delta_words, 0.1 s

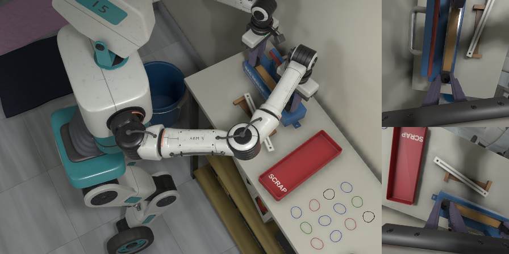R 310 1534 922, 0 100 0, -68 0 73, 24. L 209 1535 1103, 0 100 0, -70 0 -72, 26. Base. Camera 1620, -1 88 48, 100 1 0

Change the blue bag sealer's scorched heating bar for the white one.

R up 3 away 1 cw 17 open 11 L up 3 cw 17 open 15 B500500500
